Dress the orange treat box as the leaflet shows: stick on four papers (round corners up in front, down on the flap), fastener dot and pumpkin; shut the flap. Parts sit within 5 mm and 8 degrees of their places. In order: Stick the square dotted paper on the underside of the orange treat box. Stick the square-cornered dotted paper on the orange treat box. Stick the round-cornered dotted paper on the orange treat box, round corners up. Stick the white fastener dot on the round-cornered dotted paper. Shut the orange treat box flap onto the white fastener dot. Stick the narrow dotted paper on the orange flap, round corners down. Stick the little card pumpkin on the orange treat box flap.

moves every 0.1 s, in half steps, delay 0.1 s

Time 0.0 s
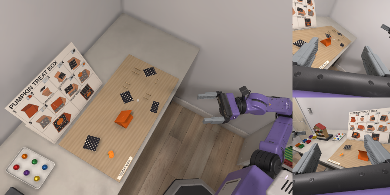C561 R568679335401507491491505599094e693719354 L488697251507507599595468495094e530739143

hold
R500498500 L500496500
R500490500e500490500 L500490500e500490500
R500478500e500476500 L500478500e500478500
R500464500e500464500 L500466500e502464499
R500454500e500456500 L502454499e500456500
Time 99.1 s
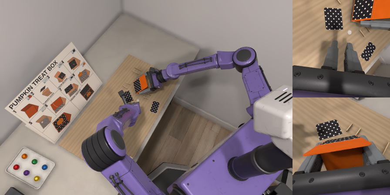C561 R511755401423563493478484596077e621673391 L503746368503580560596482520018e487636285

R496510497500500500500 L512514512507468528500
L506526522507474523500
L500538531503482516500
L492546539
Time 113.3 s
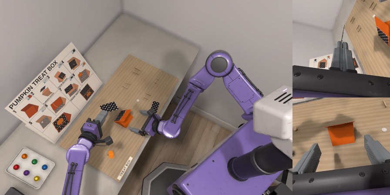C561 R508747347431560540549499587094e581651368 L473711342533530590505594467000e465675211

L500496496504506503500
hold
hold
hold
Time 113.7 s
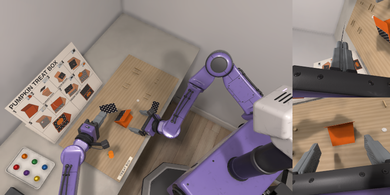C561 R508747347431560540549499587094e581651368 L473710340537528588500595470000e465675211

hold
R501486502491498500460
R501472506481494502460
R502458513470492503460
R504452518463492502475 L504500503501500502500
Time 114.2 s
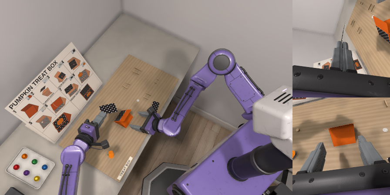C561 R508745348430562535548504588055e585650371 L473710340537528588500595470000e465675211

R502444517459490502500 L509500505503506505500
R502442517457490503500e599486539 L515500504507512510500
R501440515458488505500e591482527 L522500505511520513500
R503440514460488504500e578476513 L525500506512526516500
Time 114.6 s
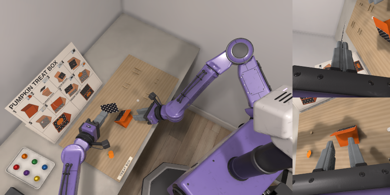C561 R508735351428567515543527586030e603647381 L475710341539528588496596472000e465675212

R503442514459490502500 L529498508516528519500
R503442514457490503500 L531500509516530519500
R502440513457488503500 L530500507516530519500
R500438513457488503500 L529500506514530520500
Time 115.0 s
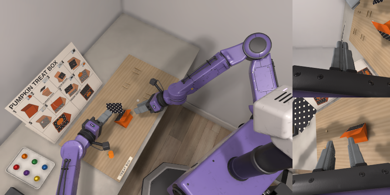C561 R509724353426567492536550579030e615642382 L480710342551525582481597483000e463676217

R499434516458490505500 L529500506514528520500
R500434518460492504500 L527500505513528518500
R503444516465492501500 L525500506512524516500e493508528
R506458513471492501500 L521500507511520513500
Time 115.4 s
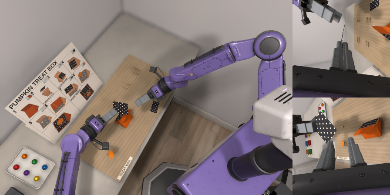C561 R509712356425559469530571564030e614625370 L485710343563525574466594497000e461676222

R504476507482494500500 L515502504506512508500
L505500502
hold
R501500497
